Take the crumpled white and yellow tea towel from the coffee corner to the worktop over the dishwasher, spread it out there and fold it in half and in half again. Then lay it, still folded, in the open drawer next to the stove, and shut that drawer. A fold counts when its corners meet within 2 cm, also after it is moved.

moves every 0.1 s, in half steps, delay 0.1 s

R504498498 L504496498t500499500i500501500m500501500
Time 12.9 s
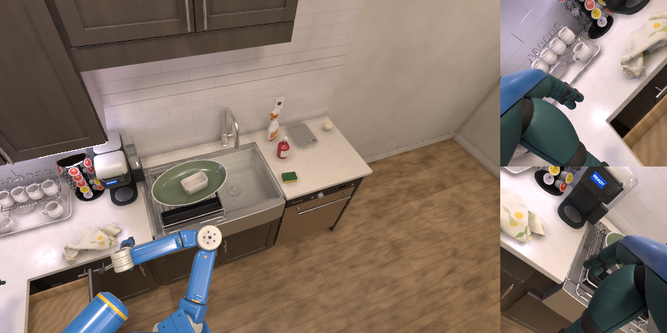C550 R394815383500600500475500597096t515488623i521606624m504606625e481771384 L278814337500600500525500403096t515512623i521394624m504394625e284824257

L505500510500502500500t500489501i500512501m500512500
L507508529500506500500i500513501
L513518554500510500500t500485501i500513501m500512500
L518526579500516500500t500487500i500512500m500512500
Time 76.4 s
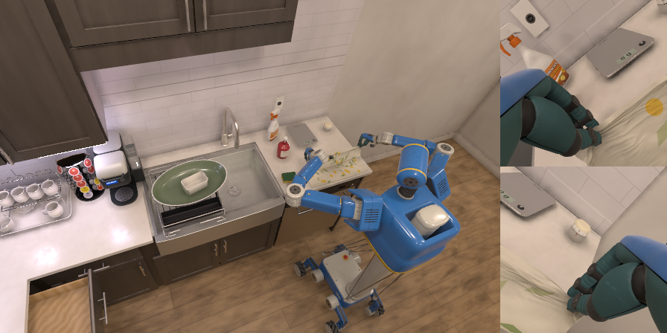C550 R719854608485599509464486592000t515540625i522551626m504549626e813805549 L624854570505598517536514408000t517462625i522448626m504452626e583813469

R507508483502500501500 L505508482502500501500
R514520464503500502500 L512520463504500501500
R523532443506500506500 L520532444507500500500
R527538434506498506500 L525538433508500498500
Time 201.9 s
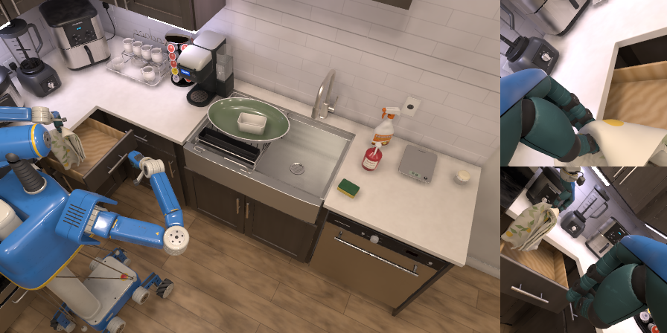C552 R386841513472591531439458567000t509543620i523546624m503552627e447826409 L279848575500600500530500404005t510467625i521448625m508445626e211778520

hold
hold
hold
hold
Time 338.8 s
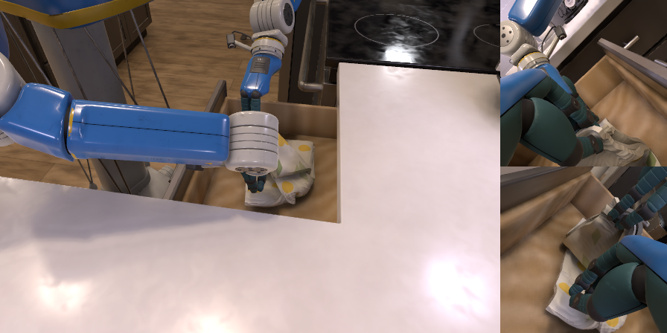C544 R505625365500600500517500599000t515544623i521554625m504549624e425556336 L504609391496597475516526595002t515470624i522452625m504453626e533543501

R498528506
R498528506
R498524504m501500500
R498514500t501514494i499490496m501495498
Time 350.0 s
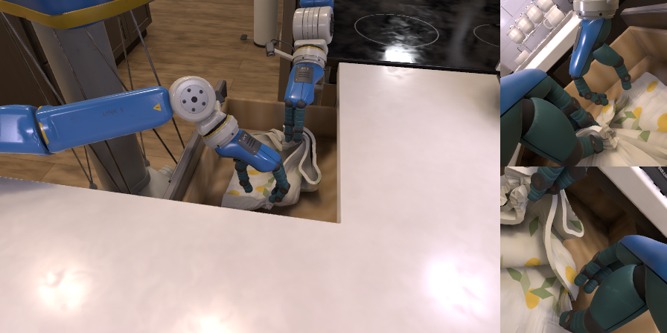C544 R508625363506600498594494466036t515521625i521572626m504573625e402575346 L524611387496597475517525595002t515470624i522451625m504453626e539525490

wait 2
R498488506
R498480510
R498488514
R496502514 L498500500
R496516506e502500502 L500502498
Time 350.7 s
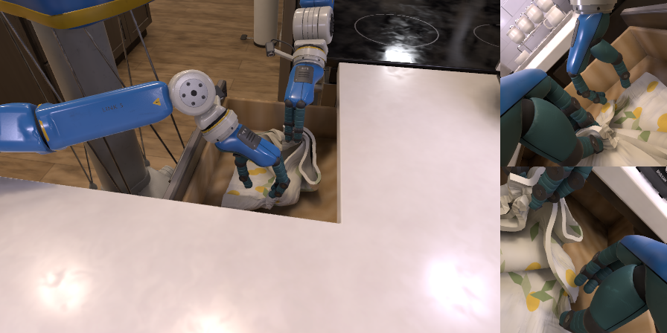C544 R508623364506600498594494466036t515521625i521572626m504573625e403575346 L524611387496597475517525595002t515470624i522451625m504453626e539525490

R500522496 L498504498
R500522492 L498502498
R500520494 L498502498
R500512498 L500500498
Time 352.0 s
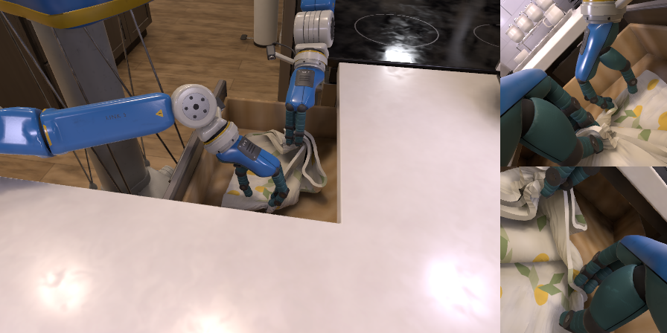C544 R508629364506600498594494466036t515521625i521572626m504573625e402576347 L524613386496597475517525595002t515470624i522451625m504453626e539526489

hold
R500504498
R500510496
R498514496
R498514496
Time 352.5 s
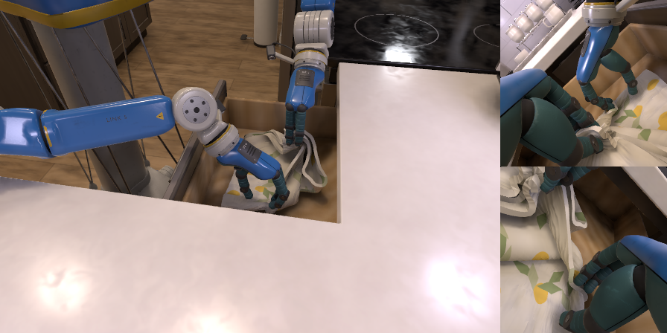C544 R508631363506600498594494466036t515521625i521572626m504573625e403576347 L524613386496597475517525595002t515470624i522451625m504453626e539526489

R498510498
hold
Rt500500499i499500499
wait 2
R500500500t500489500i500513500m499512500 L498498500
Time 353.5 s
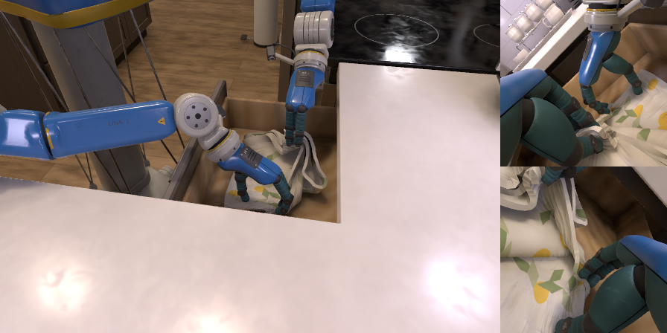C544 R509633362506600498594494466062t515511625i521588625m504587625e403576347 L524613386496597475517525595002t515470624i522451625m504453626e539526488

R506498498t499496500i500503500m501496501 L498500498
R506496498t499501500i500499501m500499501 L498500500
R504496498t500510500i500491501m500499500 L498500500
R504496498t501520499i500485501m500497500 L498500500
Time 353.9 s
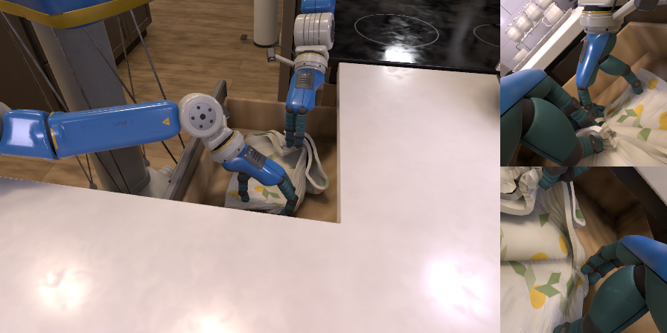C544 R510633362505600498594495466071t515506624i521594625m504589625e405576347 L524614386496597475517525595002t515470624i522451625m504453626e539526488

R504498498t502527496i500481499m500493499 L498500500
Rt501519496i500486499m500492499 L498500500
R502498500t500510498i500491499m500492499
Rt499500501m500494500
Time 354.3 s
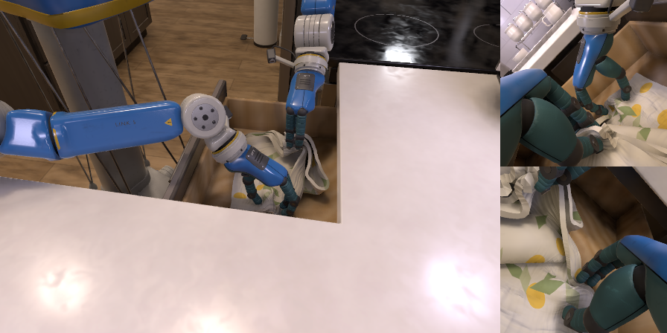C544 R511633361505600498594495466034t517530622i521575625m504584625e406576347 L525614385496597475517525595002t515470624i522451625m504453626e539526487

Rt499497502i500499500m500496500
Rt499496502m500497501
hold
Rt500498501
Rm500498500
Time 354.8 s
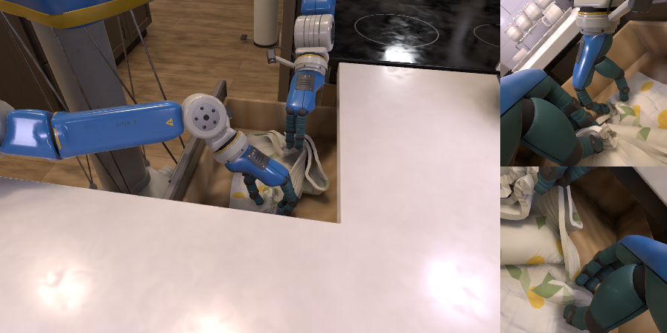C544 R512633361505600498594495466031t515528624i521572625m504577625e406576347 L525614385496597475517525595002t515470624i522451625m504453626e539526487

Rt500497501i500501501m501500500
R498496500t500489501i500507501m500505500
R498494500t500481501i500514501m500510500
R498492500t500480500i500514500m500511500
Ri500510500
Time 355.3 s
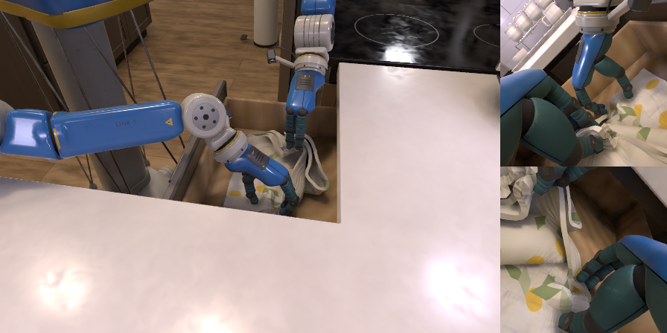C544 R512632361505600498594495466052t515516625i521581626m504583625e406576347 L525614385496597475517525595002t515470624i522451625m504453626e539526487

Rm500504500
hold
hold
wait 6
R500498500502500502500t500488500i500512500m500512500 L498498500
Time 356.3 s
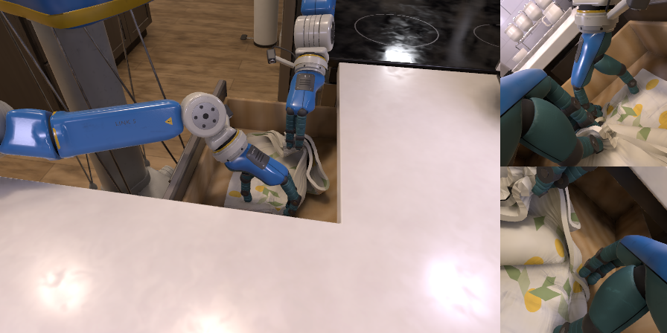C544 R512632361505600498594495466068t515506625i521588626m504588625e406576347 L525614385496597475517525595002t515470624i522451625m504453626e539526487

R504498498t500482499i500518499m500518500 L498498498
R506498496 L498500498
R506498496 L500500498
R504498498
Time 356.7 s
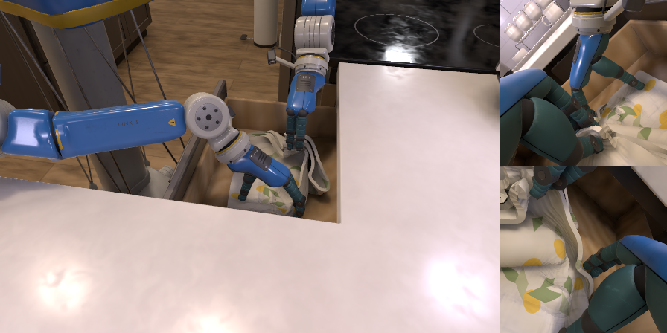C544 R513632361504600499594496466096t515489623i521605624m504605626e407575347 L525615385496597475517525595002t515470624i522451625m504453626e539526487

R504498498 L498498498
R504498498 L498500498
R504498496500500502500
R506498496 L500500500
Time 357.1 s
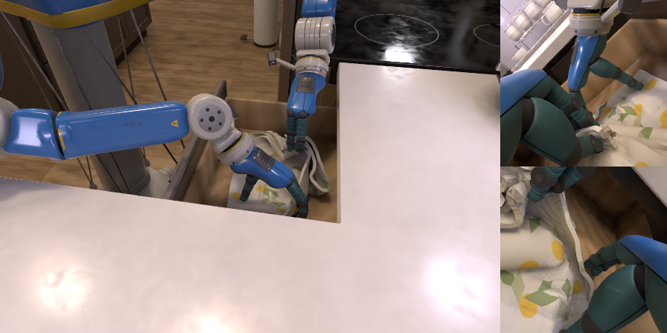C544 R514632360504600499594496466096t515488623i521606624m504606625e408575347 L525615384496597475517525595002t515470624i522451625m504453626e539526485

R506498498 L500500500
R506498498 L498500498
R504498498 L498500498
R502498498 L498500498
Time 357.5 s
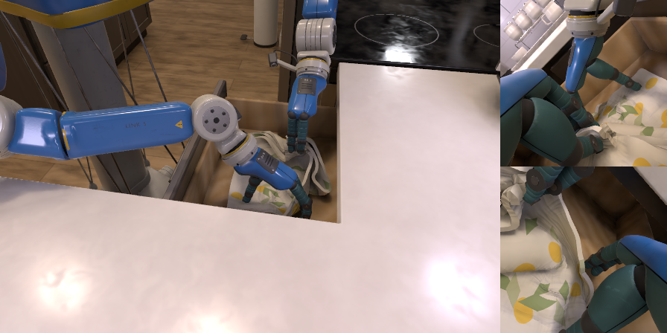C544 R515632359503600499594497466096t515488623i521606624m504606625e410575347 L525616384496597475517525595002t515470624i522451625m504453626e539526485

R502498498
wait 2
R498496502
hold
L498498500
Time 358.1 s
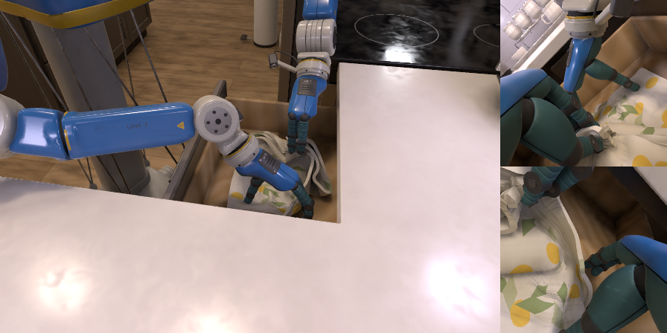C544 R516632359503600499594497466096t515488623i521606624m504606625e410574347 L526616384496597475517525595002t515470624i522451625m504453626e539526484

hold
hold
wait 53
R498488496
R500476494
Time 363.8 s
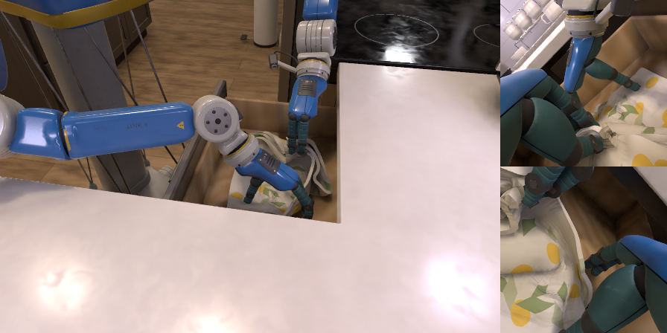C544 R516632359503600499594497466096t515488623i521606624m504606625e410574347 L526616383496597475517525595002t515470624i522451625m504453626e539526484

R500468490500494502500
R498468488500488502500
R496464486500482502500
R494462486502480502500
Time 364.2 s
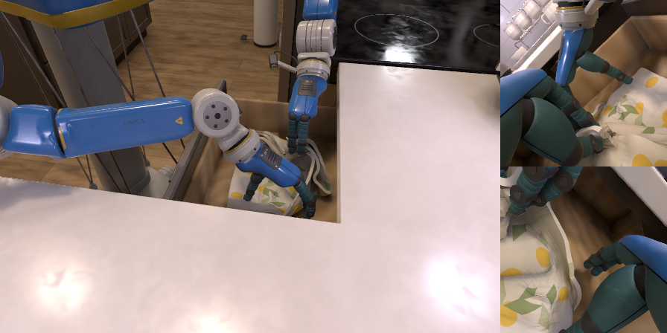C544 R516628357502600499595498470096t515488623i521606624m504606625e410572344 L526616384496597475517525595002t515470624i522451625m504453626e539526484

R494462486502478502500
R494462486500476502500
R496468488500474502500e503460468
R498474490500474502500e505460470
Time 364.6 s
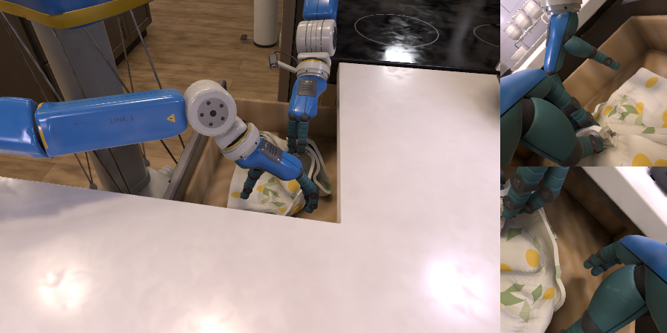C544 R515621354501600500599499485096t515488623i521606624m504606625e410565337 L526616383496597475517525595002t515470624i522451625m504453626e539526484

R500482492500472500500
R500490494500470500500
R500494496500468500500
R500494496500468500500
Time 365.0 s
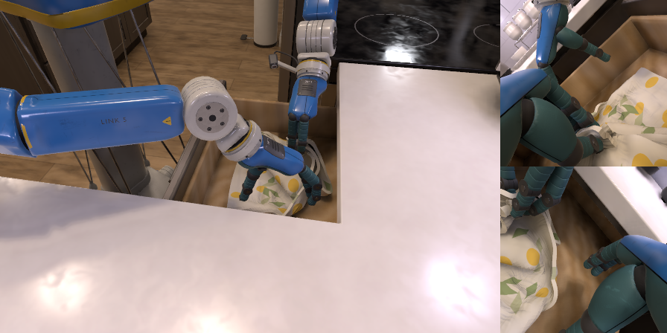C544 R515617352500600500600500505096t515488623i521606624m504606625e410558332 L526616383496597475517525595002t515470624i522451625m504453626e539526484

R502494498500468500500
R502494496500470500500
R502494496500470500500
R502494498500468500500
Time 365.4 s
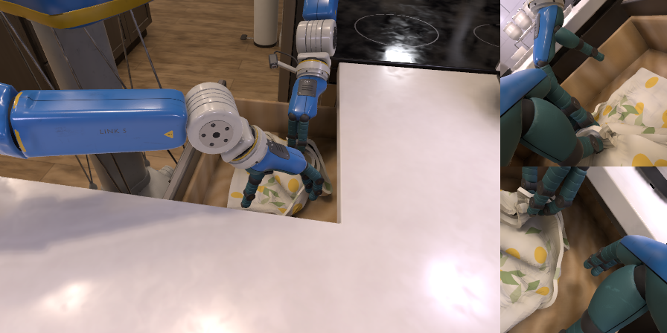C544 R516617351500600500596500527096t515488623i521606624m504606625e413554330 L526616383496597475517525595002t515470624i522451625m504453626e539526484

R502494498500468500500
R502496498500468500500
R502494496500468500500
R502494496500468500500
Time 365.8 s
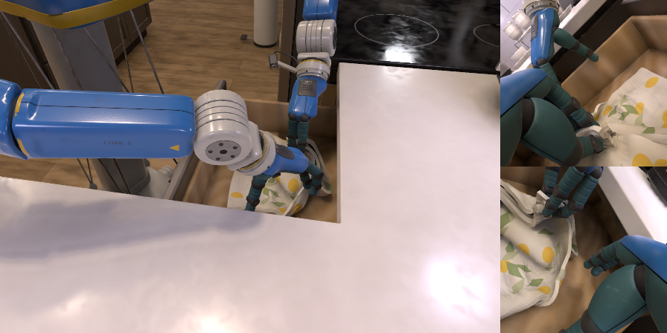C544 R516616350500600500588500547096t515488623i521606624m504606625e416552330 L526616383496597475517525595002t515470624i522451625m504453626e539526484

R502494498500468500500
R502494496500468500500
R502496494500468500500t495498499
R502496492498468500500
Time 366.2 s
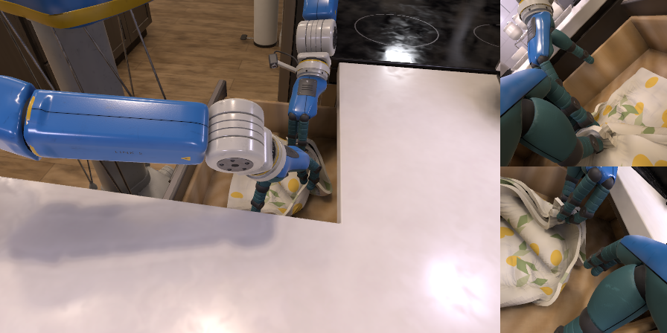C544 R517615350500600501576499565096t520491624i521606624m504606625e420551331 L526616384496597475517526595002t515470624i522451625m504453626e539526484

R502496488498466500500t491494498
R502496486498466500500t489492497
R503496484498466500500t487489496
R503496484498468500500t485486495
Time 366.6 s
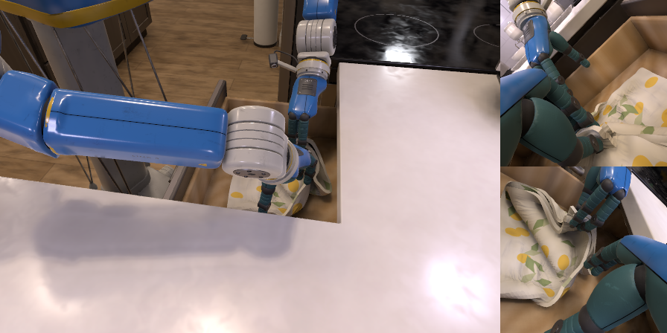C544 R518615350500600501559499580094t523497626i521606624m504606625e426551333 L526616384496597475517526595002t515470624i522451625m504453626e539526484

R501496482498472500500t483483493
R499498482498478500500t482480492
Rt482477490
R497500480496494500500t483474489
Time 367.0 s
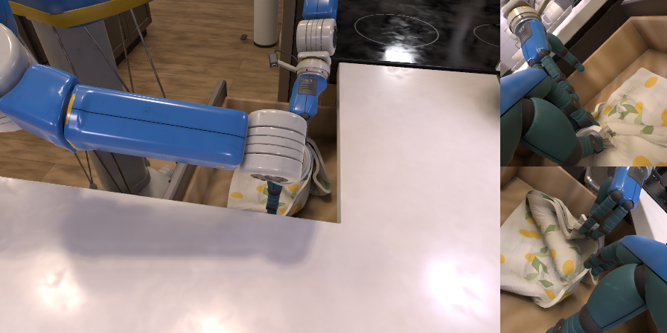C544 R519614351500600502544498590090t520501626i521606624m504606625e432550335 L526616384496597475517526595002t515470624i522451625m504453626e539526484

Rt483472487
Rt484471486
Rt484470485
Rt485469484 L496498496500500500500
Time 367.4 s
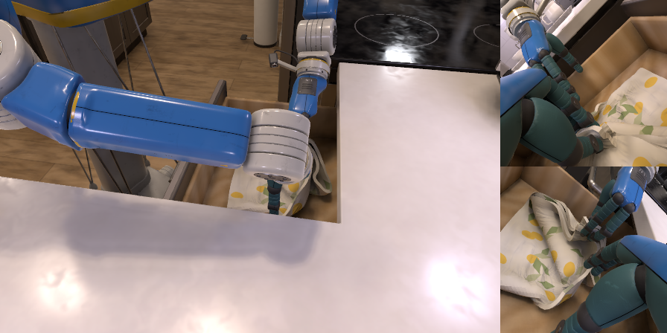C544 R519614351500600502542498591092t517499626i521606624m504606625e432550336 L526616384496597475517526595002t515470624i522451625m504453626e539526483

Rt486467484
Rt485467483
Rt484466481
Rt483465480
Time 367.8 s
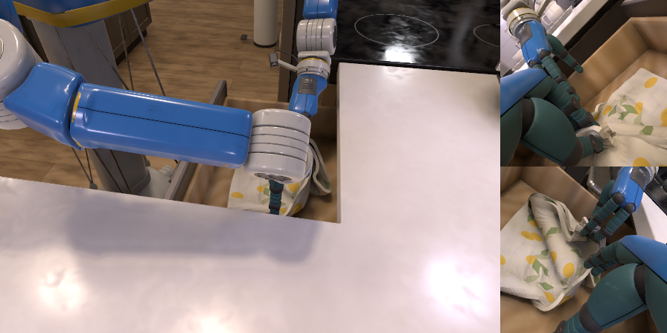C544 R519614352500600502542498591094t517497626i521606624m504606625e432550336 L526616384496597474517526595002t515470624i522451625m504453626e539526484

Rt483464479
Rt484463479
Rt484464479
hold
hold
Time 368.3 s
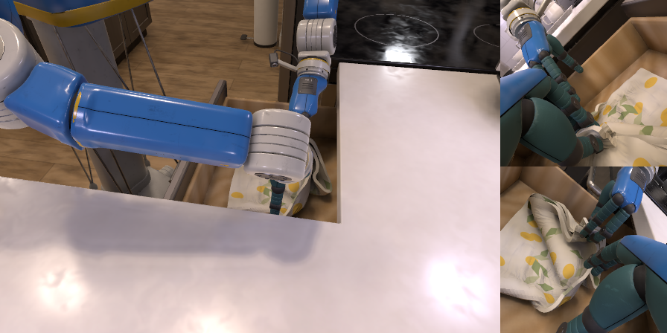C544 R519614352500600503542498591096t516495625i521606624m504606625e432551336 L526616384496597474517526595002t515470624i522451625m504453626e539526484

hold
Rt483463478
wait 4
Rt484463479
Rt484464479
hold
hold
Rt484465480
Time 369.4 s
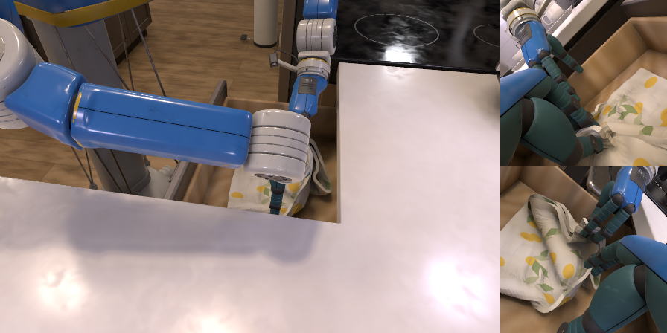C544 R519614352500600503542497591096t516495625i521606624m504606625e432551336 L526616384496597474517526595002t515470624i522451625m504453626e539526484

hold
hold
Rt484465480
hold
Rt484466481
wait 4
Rt484467481
hold
Rt484467482
Rt484467482
hold
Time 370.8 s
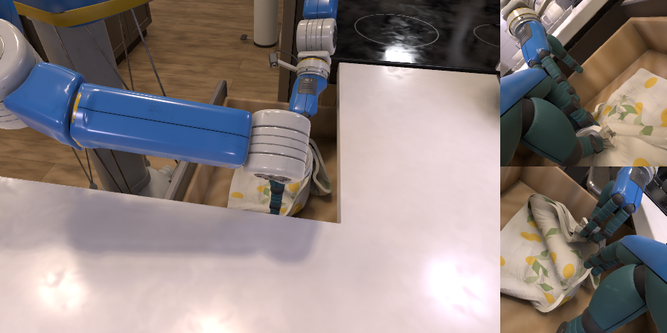C544 R519614352500600503542498591095t516496625i521606624m504606625e432551336 L526616384496597474517526595002t515470624i522451625m504453626e539526484

Rt486466482
Rt488466482
Rt489466482
Rt488466481
hold
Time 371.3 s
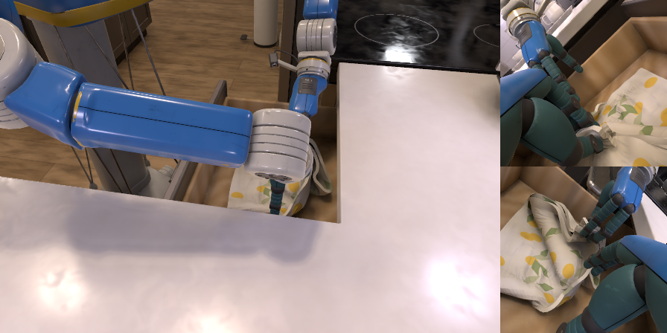C544 R519614352500600502542498591096t517495625i521606624m504606625e432551336 L526616384496597474516526595002t515470624i522451625m504453626e539526484

hold
hold
Rt488466482
hold
hold
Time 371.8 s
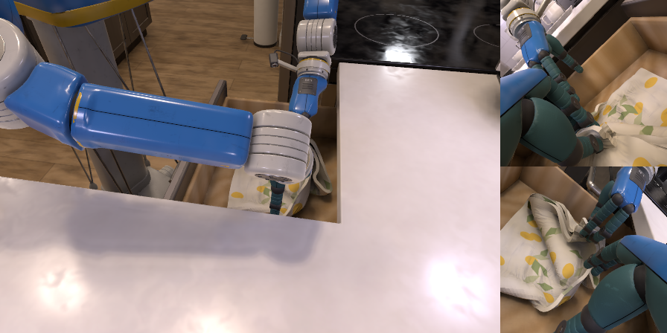C544 R519614352500600503542498591095t518496626i521606624m504606625e432551336 L526616384496597474517526595002t515470624i522451625m504453626e539526484

hold
Rt487466482
hold
hold
R493500470
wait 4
R493500472t489472487i500499501m500499500
R493496480t495501498i500484502m500488500
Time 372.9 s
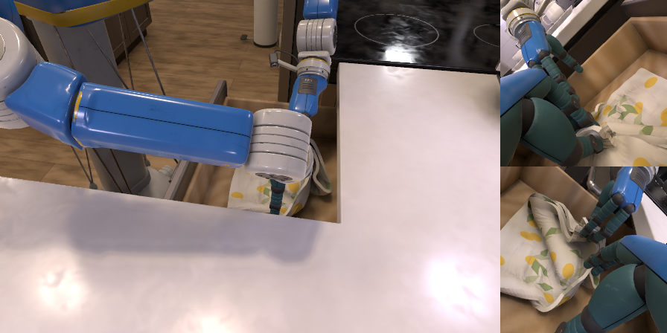C544 R519614352500600502542498591096t517495625i521606624m504606625e433551336 L526616384496597474516526595002t515470624i522451625m504453626e539526484

R492492490t497506499
R494486500498496500500t498506499i500488500m500488500
R496484510500492498500i500500499m500495500
R496484512502490498500i500499500m500495500
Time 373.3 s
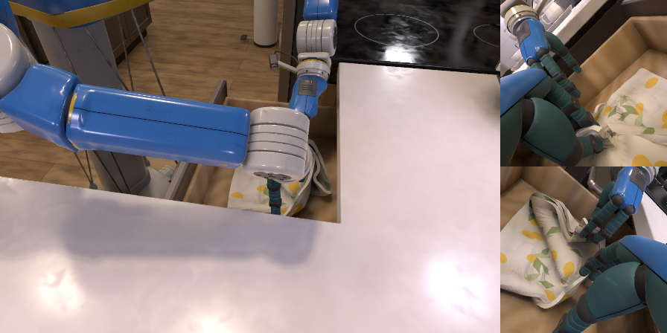C544 R518613351500600501542499591075t515502626i521590626m504594625e432550335 L526616383496597475517526595002t515470624i522451625m504453626e539526483

R496484510504490498500t500495499i500499500m500499500
R496484506504490498500t500503501i500491500m500494500
R496484504504490498500t500501500i500499500m500499500
R496486502504492498500t500511500i500496500m500496500
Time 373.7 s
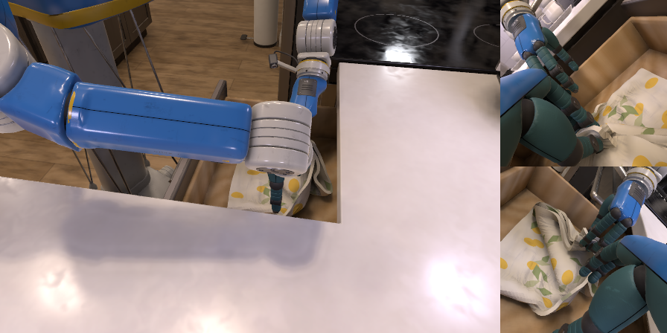C544 R518611353502600504535496594073t515501625i521588626m504590625e432550335 L526616384496597475517526595002t515470624i522451625m504453626e539526484

R496488502504494498500t501524498i500488500m500493499
R498492502504496500500t500498499i500503500m500501500
R498494502t500492499
hold
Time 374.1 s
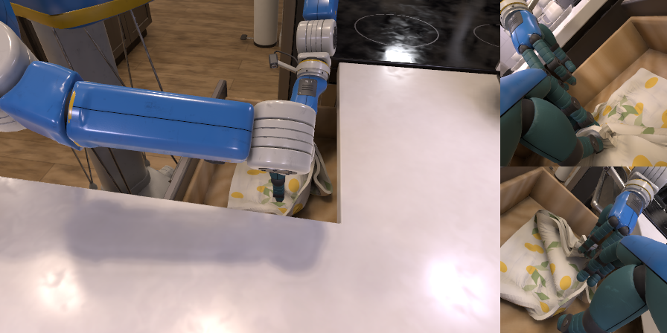C544 R518609353502600507531493595049t516518625i521580626m504584625e433549335 L526616384496597475517526595002t515470624i522451625m504453626e539526484

hold
hold
R496498502498508500500t500512500i500490500m500488500e494496494
R496498504500516500500
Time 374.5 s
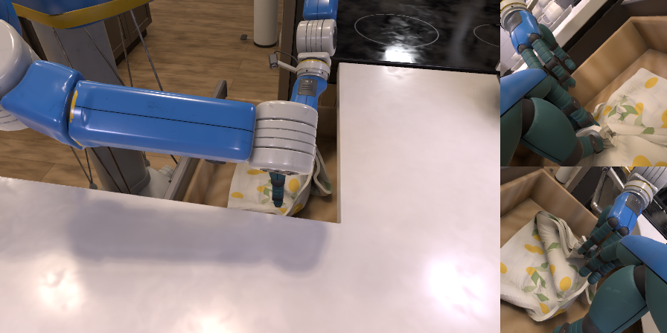C544 R518609353502600507530492595070t515505624i521589626m504589625e433549336 L526616384496597475517526595002t515470624i522451625m504453626e539526484

R494500506500524500500i500491500
R494500506500528498500t500503500
R494500506500530498500t500501500i500498500
R494500504500532500500t500510499i500492499m500495499
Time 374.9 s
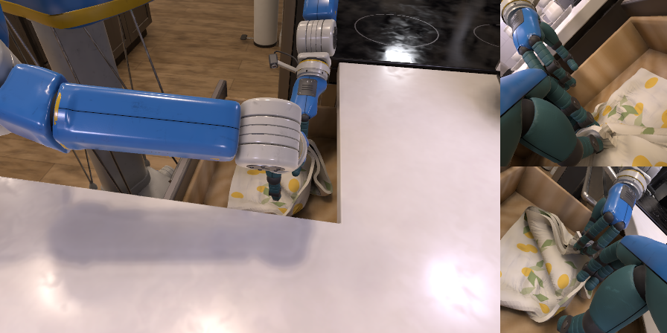C544 R517609354503600506544493589048t515516625i521579626m504578625e428550333 L526616384496597475517526595002t515470624i522451625m504453626e539526484

R494502506500532500500t500502499i500496499m500498499
R496500506500532500500t500499500i500499500m500501500
R496500506500532500500i500503500m500502500
R494500506500532500500
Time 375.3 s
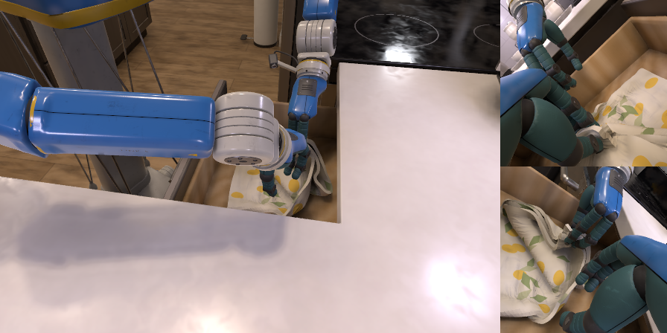C544 R517610355504600505563493577040t515520624i521575625m504575625e421551331 L526616384496597475517526595002t515470624i522451625m504453626e539526484

R494502508500532498500e474498491
R494502506500532498500e476496491
R494502506500532500500
R494502506500534500500
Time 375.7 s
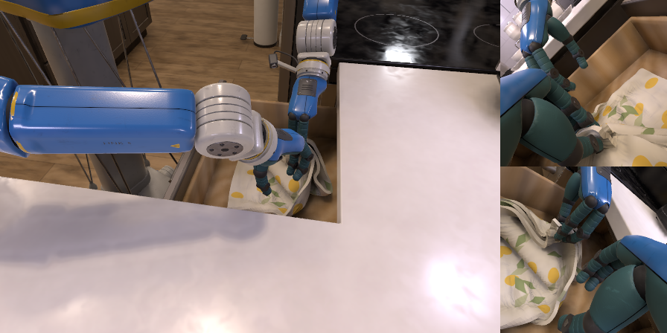C544 R516611355506600504579493561045t515517624i521577625m504576625e415551329 L526616383496597475517526595002t515470624i522451625m504453626e539526484

R496500508500532500500
R496500506500532500500
R494502508500532498500
R494506508500532498500
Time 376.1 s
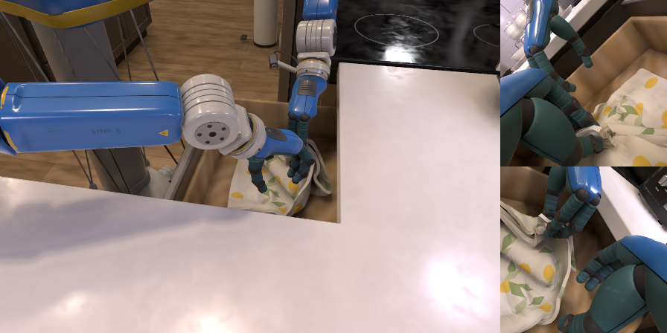C544 R515612356506600503591493542045t515517624i521577625m504576625e411551328 L526616383496597475517526595002t515470624i522451625m504453626e539526484

R494508508502532498500
R494510508502532498500
R492512508500532496500
R494510508498532496500
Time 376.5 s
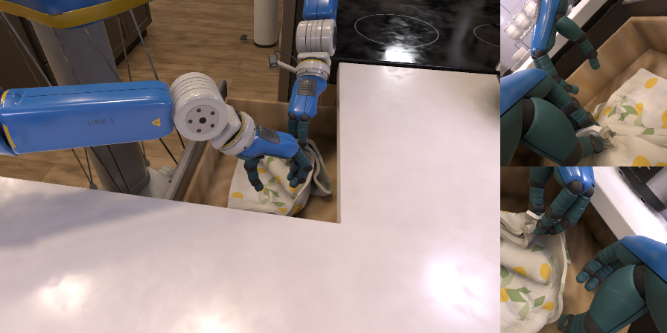C544 R514614357508600502598492520045t515517624i521577625m504576625e407556330 L525616384496597475517526595002t515470624i522451625m504453626e539526484

R492512508500532496500
R494510508500532496500
R494510508500532496500
R494512508498532496500
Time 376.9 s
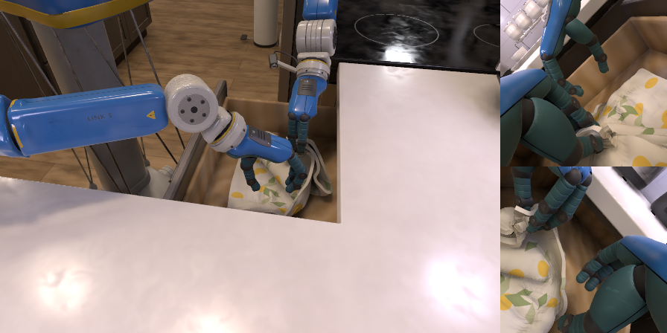C544 R513616359511599500599489498045t515517624i521577625m504576625e404564336 L525616384496597475517526595002t515470624i522451625m504453626e539526484

R494516506500528498500
R496522506500522498500
R496528502
R498534502498506498500e500512512
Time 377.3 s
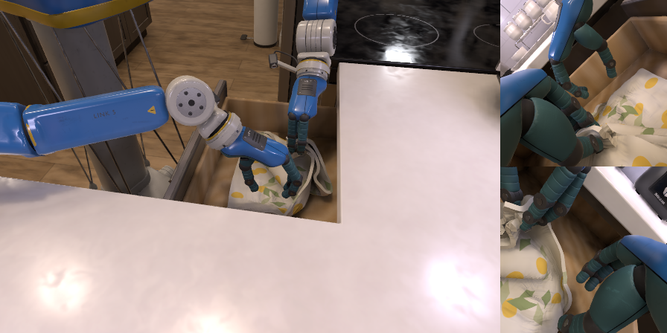C544 R512620360512599498597487479045t515517624i521577625m504576625e402572343 L525616384496597475517526595002t515470624i522451625m504453626e539526484

R498534502e502508508
R498528502e504508508
R498516502e502506506
Re504502504
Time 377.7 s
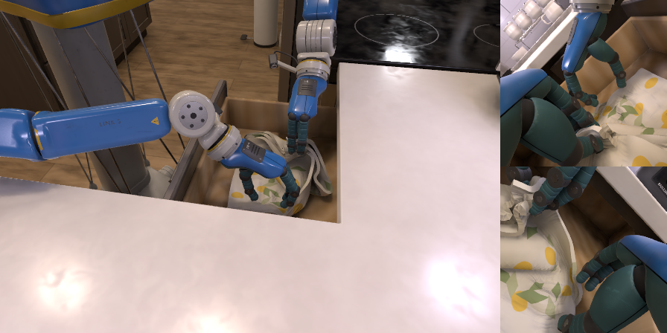C544 R512627360513599497596486476045t515517624i521577625m504576625e401574345 L526616383496597475517526595002t515470624i522451625m504453626e539526484

hold
hold
hold
R498504504
R498512504
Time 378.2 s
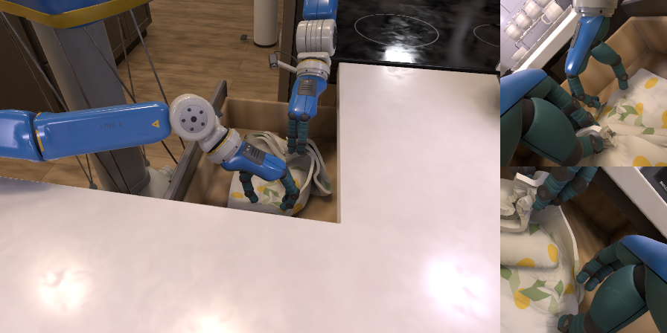C544 R512628360513599497596486476045t515517624i521577625m504576625e401575346 L526616384496597475517526595002t515470624i522451625m504453626e539526484

R498516506
R498514504
R498506504500500502500
hold
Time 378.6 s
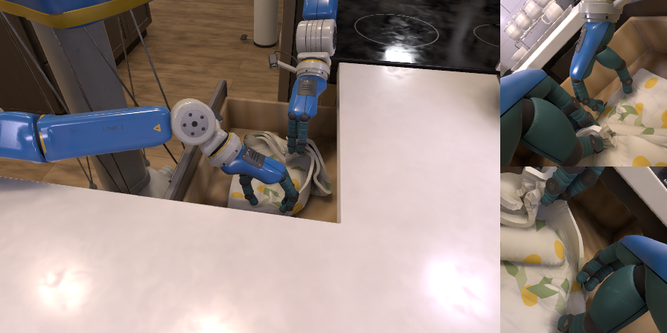C544 R512631360513599497596486476045t515517624i521577625m504576625e401576347 L526616384496597475517526595002t515470624i522451625m504453626e539526484

hold
R500498500
hold
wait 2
R502498500502500504500t500488500i500511500m500512500 L498498500
